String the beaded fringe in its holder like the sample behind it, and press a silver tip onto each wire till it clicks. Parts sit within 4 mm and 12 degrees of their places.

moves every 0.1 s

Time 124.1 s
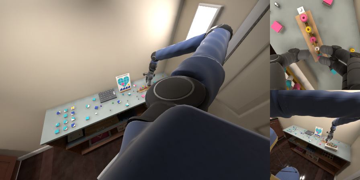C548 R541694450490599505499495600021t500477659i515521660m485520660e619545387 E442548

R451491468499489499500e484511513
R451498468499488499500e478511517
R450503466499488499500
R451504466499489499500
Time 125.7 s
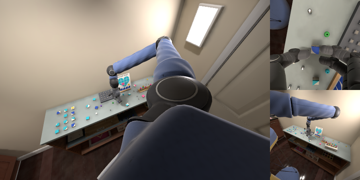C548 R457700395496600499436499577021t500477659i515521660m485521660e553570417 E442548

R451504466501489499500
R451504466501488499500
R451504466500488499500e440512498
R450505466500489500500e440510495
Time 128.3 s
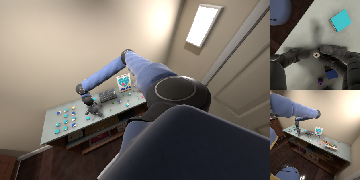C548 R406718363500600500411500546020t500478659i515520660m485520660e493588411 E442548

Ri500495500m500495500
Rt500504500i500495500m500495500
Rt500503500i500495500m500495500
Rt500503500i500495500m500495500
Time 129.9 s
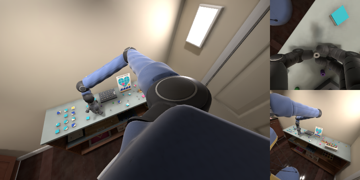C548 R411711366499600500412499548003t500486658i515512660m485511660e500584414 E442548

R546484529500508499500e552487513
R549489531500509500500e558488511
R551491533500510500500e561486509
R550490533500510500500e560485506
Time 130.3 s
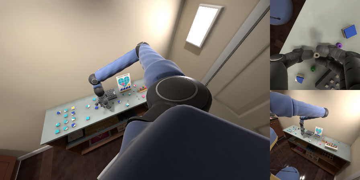C548 R432706380499600500420499560003t500486658i515512660m485511660e524577418 E442548

R551490532500509499500
R550490532500509499500
R550490532500509500500
R551490533500509500500
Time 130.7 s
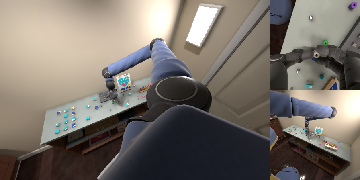C548 R454702394500600500429500570003t500486658i515512660m485511660e550571417 E442548

R551490533500509499500e554484492
R551490532500509499500e552483490
R550490532500509500500t500501500m500498499e549483488
R551490532500510500500
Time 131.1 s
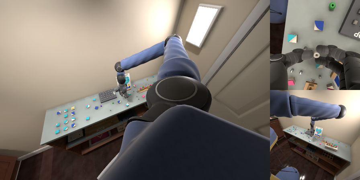C548 R474699407500600500438500578003t500486658i515511660m485511660e573564413 E442548

R550490533501510500500
R551490532501509499500
R551490533500509499500
R550490532500509500500
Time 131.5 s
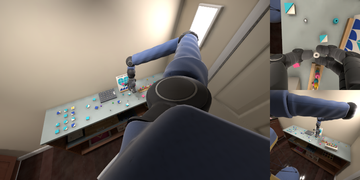C548 R498694424500600500451500587003t500485659i515511660m485510660e592557405 E442548

R551490533501509500500
R550490532501509500500
R550490532501509500500
R548491530500509500500
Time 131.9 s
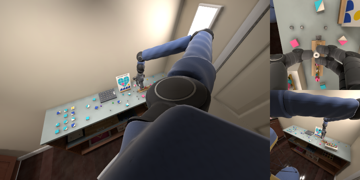C548 R521691438500600500464500593003t500485659i515511660m485510660e607551397 E442548

R541493526500508499500
R533497521501506499500e512499493
R523501514501504500500
R515503509501503500500
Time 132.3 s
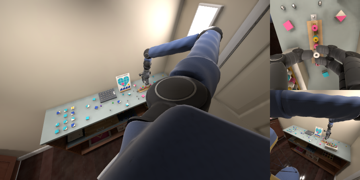C548 R536690448500600500473500596003t500485659i515511660m485510660e613549392 E442548

R507501503
hold
R500498498500500500500
hold
hold
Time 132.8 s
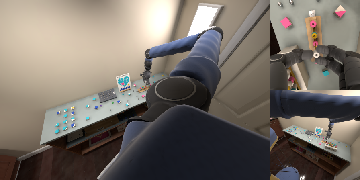C548 R538690449500600500474500597003t500485659i515511660m485510660e613549392 E442548

R501505498
R501512497
R500517498
R500520498
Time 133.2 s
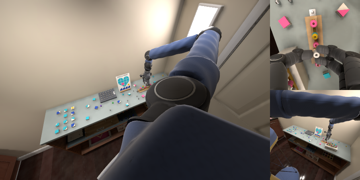C548 R538696449500600500474500597003t500485659i515511660m485510660e611550393 E442548

R500522499
R501522498
R501518498
R500513498
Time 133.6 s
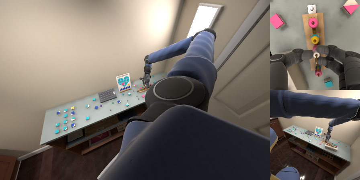C548 R538705449500600500474500597003t500485659i515511660m485510660e607552396 E442548

R500506498
hold
hold
Rm500499500
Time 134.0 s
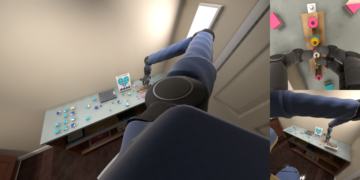C548 R538707449500600500474500597003t500485659i515511660m485510660e606552397 E442548

R500497499t500501500i500499500
Rt500499500i500501500m500501500
R500496499t500498500i500502500m500502500
R500488498t500496500i500504500m500504500
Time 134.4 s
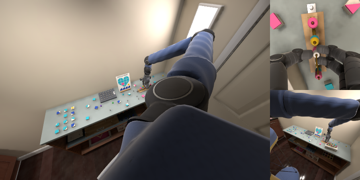C548 R538707449500600500474500597006t500484659i515512660m485511660e606552397 E442548

R498479498500498500500t500495500i500505500m500505500
R489470495500491500500t500492500i500511500m500512500
R478466490500484500500t500494500
R467475487500476500500i500505500m500506500
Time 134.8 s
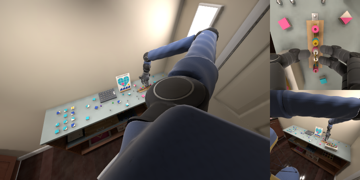C548 R533695447499600500462499592023t500477659i515522660m485522660e609550395 E442548

R460489485499469499500
R456498484499467499500
R456500484500467500500
R457502484500467500500t500501500
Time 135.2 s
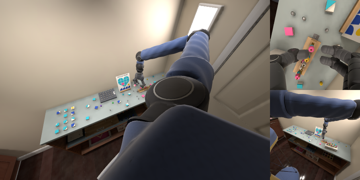C548 R515693441500600500423500564026t500475659i515523660m485523660e601554400 E442548

R457503483500467500500
R458505483500467500500e468510517
R457507483500467500500e465509516
R455509484500467500500e462510516
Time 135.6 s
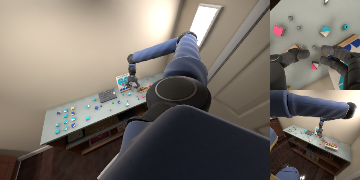C548 R495697435500600500402500519025t500476659i515523660m485523660e587559407 E442548

R457511484500468500500
R459509485500469500500
R461511484500469500500
R468515486500475501500
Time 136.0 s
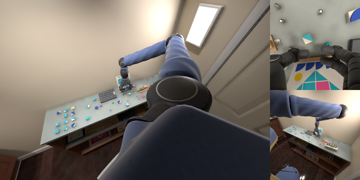C548 R479701429501600500403501476025t500476659i515523660m485523660e571564413 E442548

R475518489500481501500
R485517493500488500500
R493513496500494500500
R499506498
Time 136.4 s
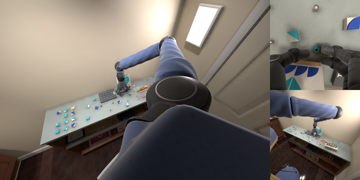C548 R470710426501600500413501451025t500476659i515523660m485523660e562568415 E442548

R500500499
hold
hold
R500507499
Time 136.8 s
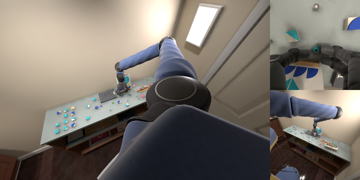C548 R470711426500600500413500451025t500476659i515523660m485523660e562569415 E442548

R500516499
R501517499
R501512499
R501505499
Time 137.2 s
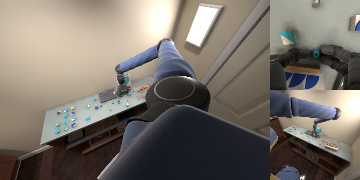C548 R470718426500600500413500451025t500476659i515523660m485523660e560571415 E442548

hold
hold
Rt500504500i500496500m500496500
Rt500505500i500495500m500495500
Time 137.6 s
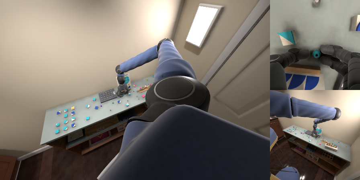C548 R470718426500600500413500452023t500477659i515522660m485522660e560572415 E442548

Ri500495500m500495500
Rt500503500i500495500m500495500
Rt500503500i500495500m500495500
Rt500503500i500495500m500495500
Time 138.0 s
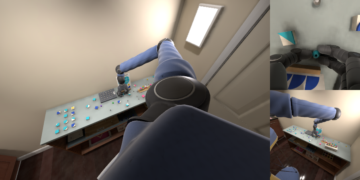C548 R470718426500600500413500452012t500482659i515516660m485516660e560572415 E442548

Rt500499500i500495500m500499500
Ri500495500m500501500
Rt500501499i500500499m500499499
Rt500503499i500500499m500498499
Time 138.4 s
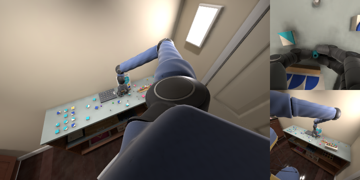C548 R470718426500600500413500452010t500481659i515512660m485515660e560572415 E442548

hold
hold
R501488499
R505478500500497500500i500499499
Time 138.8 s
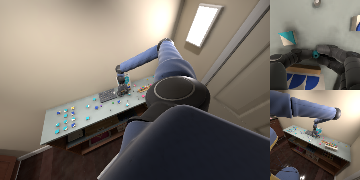C548 R470716426500600500413500451009t500482659i515513660m485515660e561571415 E442548

R517471505500490500500e521485497
R531470510500484500500e532481494
R544473515500478500500e541481490
R552479518500473500500i500498500m500498500
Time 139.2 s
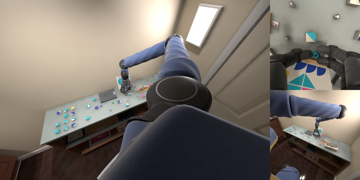C548 R482705431500600500426500433009t500482659i515513659m485515660e575563412 E442548

R555483519499471500500t500502499
R553484518499471500500m500497499
R553483519500471500500t500503499
R554483519500471499500
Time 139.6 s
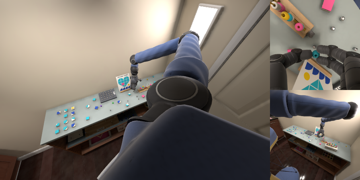C548 R506698439499600500462499408009t500482659i515513660m485514660e594557404 E442548

R554483519500471499500
R554484518500471500500
R554486518500472500500e530492482
R550489517500473500500e525493484
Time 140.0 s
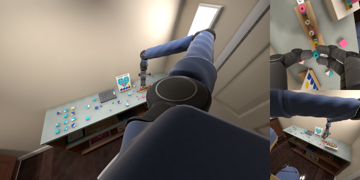C548 R530692448500600499505499400008t500483659i515513660m485514660e609551395 E442548

R542497515501477500500e517496489
R533506511501482500500
R521511507500489499500
R511510503500494499500
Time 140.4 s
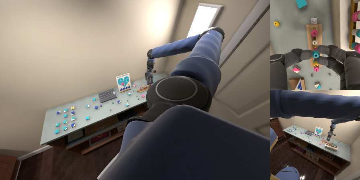C548 R544694453500600499532500405008t500483659i515513660m485514660e613549391 E442548

R505505500
hold
R500498498
hold
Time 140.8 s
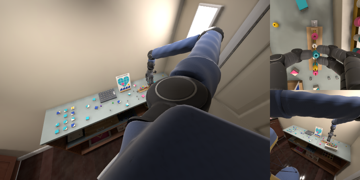C548 R546695454500600499534499406008t500483659i515513660m485514660e614549391 E442548

hold
hold
hold
R499499498
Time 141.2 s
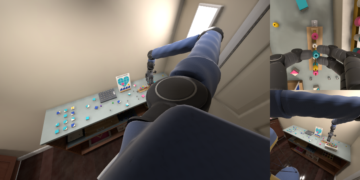C548 R546695454500600500534500406008t500483659i515513660m485514660e613549391 E442548

hold
hold
hold
R501504500
R500511501
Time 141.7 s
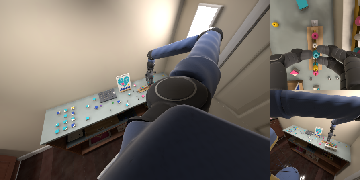C548 R545697454500600500534500406008t500483659i515513660m485514660e613550392 E442548

R500518500
R501521500
R500519499
R500514498
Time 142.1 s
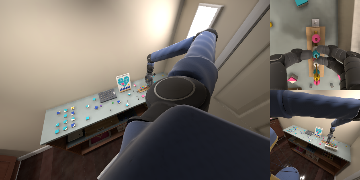C548 R545705454500600499534499406008t500483659i515513660m485514660e608552395 E442548

R501506498
hold
hold
hold
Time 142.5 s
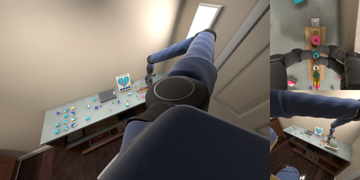C548 R545708454500600500534499406008t500483659i515513660m485514660e608552396 E442548

Rt500501499
R500498499t500501500i500499500m500499500
R500497499t500499500i500501500m500501500
R500495499t500498500i500502500m500502500
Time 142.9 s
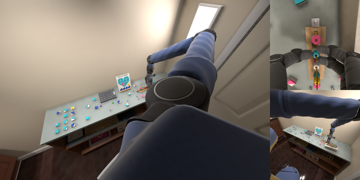C548 R545707454500600500534500406010t500482659i515513660m485515660e608552396 E442548

R501487499t500496500i500504500m500504500
R503479501500499500500t500495500i500505500m500505500
R512472510500495500500i500507500m500506500
R523471520500491500500i500506500
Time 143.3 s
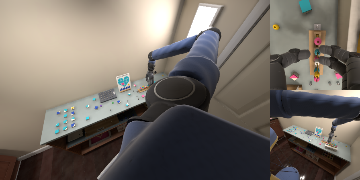C548 R549698458500600500539500408021t500477659i515519660m485521660e611550393 E442548

R533484531500488500500
R540498539500486500500
R543505543500484500500
R543506542501484500500e485512511
